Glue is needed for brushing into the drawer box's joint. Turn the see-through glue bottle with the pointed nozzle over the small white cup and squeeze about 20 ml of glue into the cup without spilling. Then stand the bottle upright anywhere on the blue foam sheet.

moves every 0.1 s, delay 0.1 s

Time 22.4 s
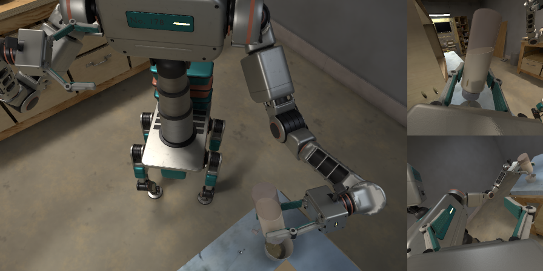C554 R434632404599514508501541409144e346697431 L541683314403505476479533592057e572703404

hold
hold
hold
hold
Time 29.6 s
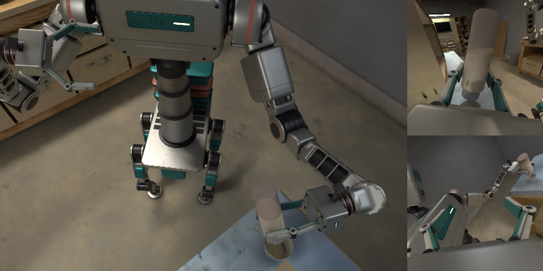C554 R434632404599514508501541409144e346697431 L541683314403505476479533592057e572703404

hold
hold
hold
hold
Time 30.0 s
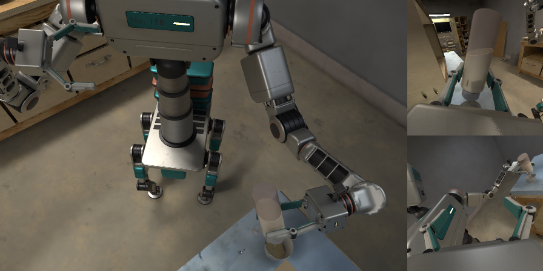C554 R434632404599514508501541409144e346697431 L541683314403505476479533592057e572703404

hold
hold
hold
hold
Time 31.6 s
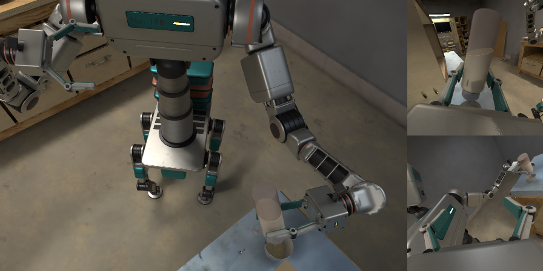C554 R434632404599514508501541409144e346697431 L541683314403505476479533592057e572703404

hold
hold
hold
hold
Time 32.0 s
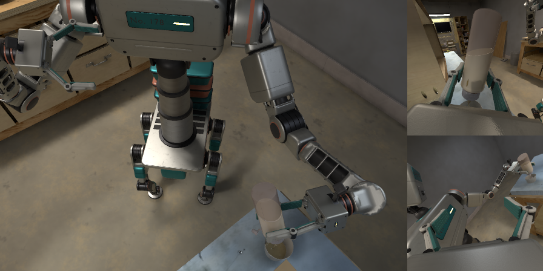C554 R434632404599514508501541409144e346697431 L541683314403505476479533592057e572703404

hold
hold
hold
hold
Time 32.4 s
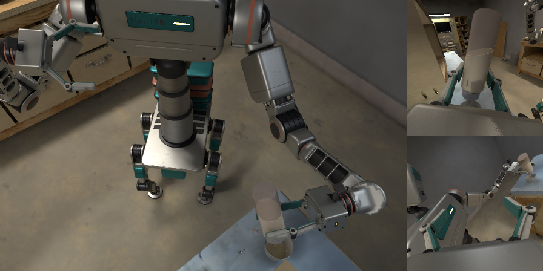C554 R434632404599514508501541409144e346697431 L541683314403505476479533592057e572703404

hold
hold
hold
hold
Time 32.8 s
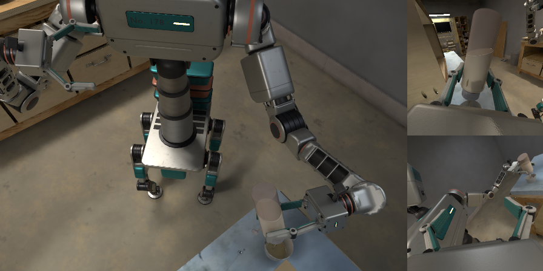C554 R434632404599514508501541409144e346697431 L541683314403505476479533592057e572703404

hold
hold
hold
hold
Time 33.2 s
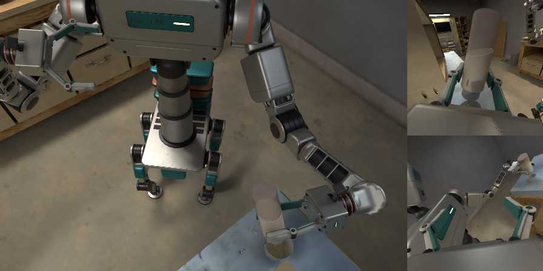C554 R434632404599514508501541409144e346697431 L541683314403505476479533592057e572703404

hold
hold
hold
hold
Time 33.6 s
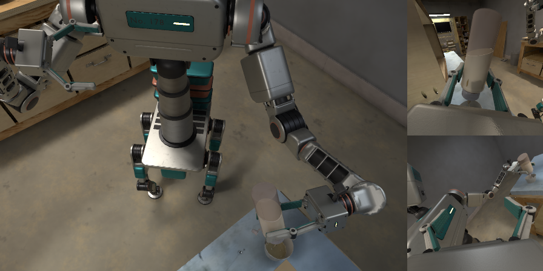C554 R434632404599514508501541409144e346697431 L541683314403505476479533592057e572703404

hold
hold
hold
hold
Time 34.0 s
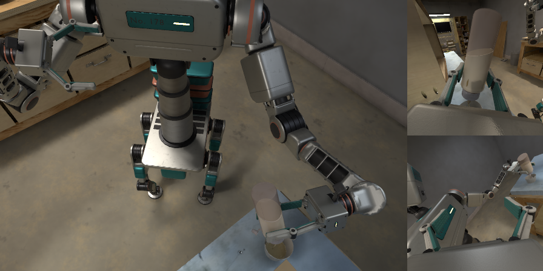C554 R434632404599514508501541409144e346697431 L541683314403505476479533592057e572703404

hold
hold
hold
hold
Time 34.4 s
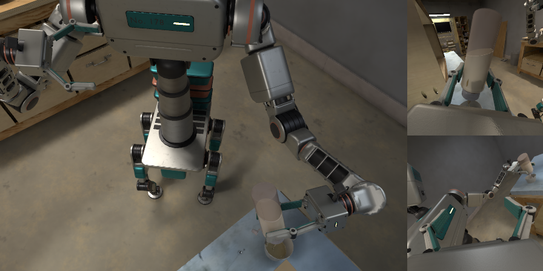C554 R434632404599514508501541409144e346697431 L541683314403505476479533592057e572703404

hold
hold
hold
hold
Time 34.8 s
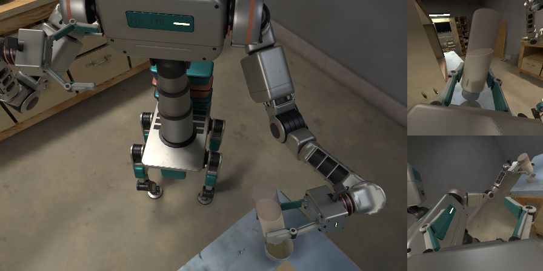C554 R434632404599514508501541409144e346697431 L541683314403505476479533592057e572703404

hold
hold
hold
hold
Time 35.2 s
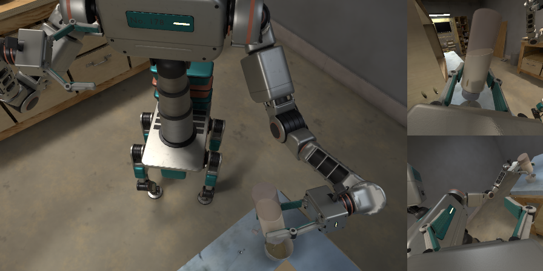C554 R434632404599514508501541409144e346697431 L541683314403505476479533592057e572703404

hold
hold
hold
hold
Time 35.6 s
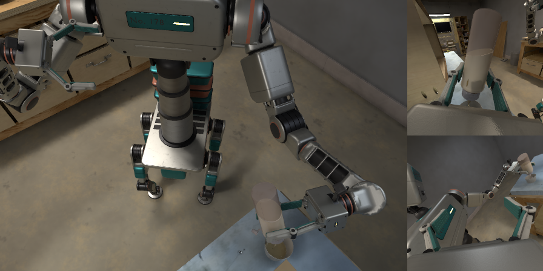C554 R434632404599514508501541409144e346697431 L541683314403505476479533592057e572703404

hold
hold
hold
hold
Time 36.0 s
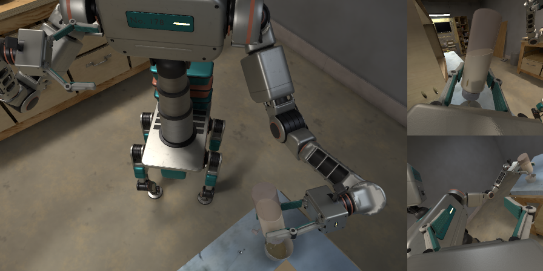C554 R434632404599514508501541409144e346697431 L541683314403505476479533592057e572703404

hold
hold
hold
hold
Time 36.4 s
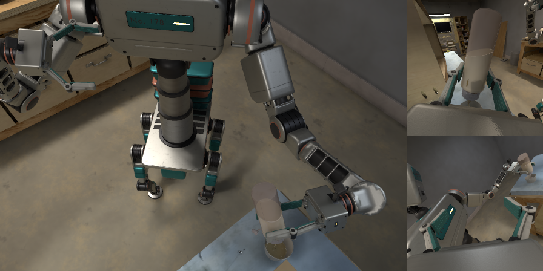C554 R434632404599514508501541409144e346697431 L541683314403505476479533592057e572703404

hold
hold
hold
hold
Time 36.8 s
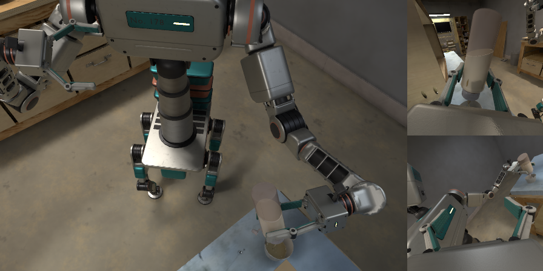C554 R434632404599514508501541409144e346697431 L541683314403505476479533592057e572703404

hold
hold
hold
hold
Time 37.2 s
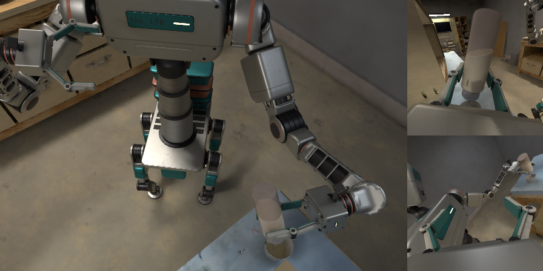C554 R434632404599514508501541409144e346697431 L541683314403505476479533592057e572703404

hold
hold
hold
hold
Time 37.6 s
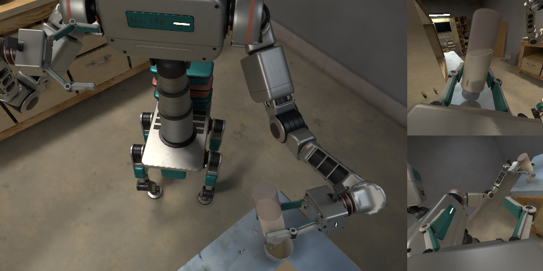C554 R434632404599514508501541409144e346697431 L541683314403505476479533592057e572703404

hold
hold
hold
hold
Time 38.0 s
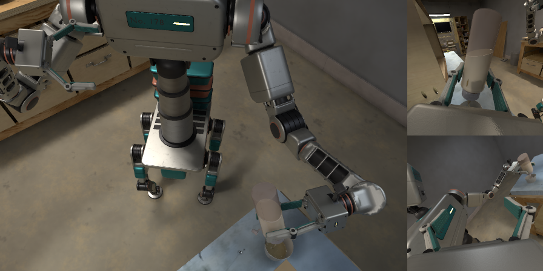C554 R434632404599514508501541409144e346697431 L541683314403505476479533592057e572703404

hold
hold
hold
hold
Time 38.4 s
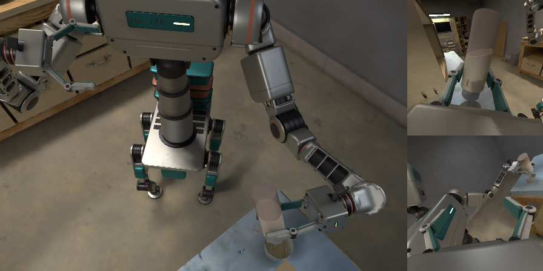C554 R434632404599514508501541409144e346697431 L541683314403505476479533592057e572703404

hold
hold
hold
hold
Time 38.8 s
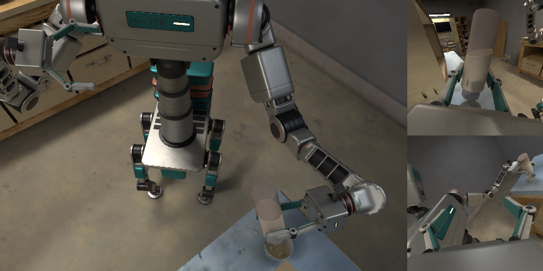C554 R434632404599514508501541409144e346697431 L541683314403505476479533592057e572703404

hold
hold
hold
hold
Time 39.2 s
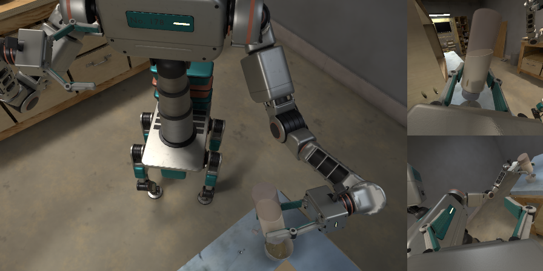C554 R434632404599514508501541409144e346697431 L541683314403505476479533592057e572703404

hold
hold
hold
hold
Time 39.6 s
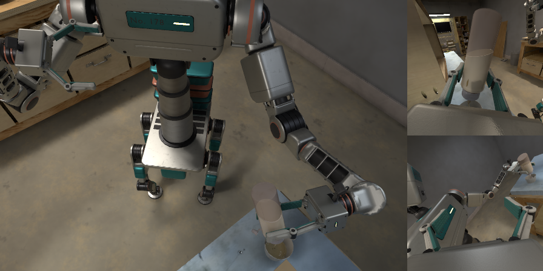C554 R434632404599514508501541409144e346697431 L541683314403505476479533592057e572703404

hold
hold
hold
hold
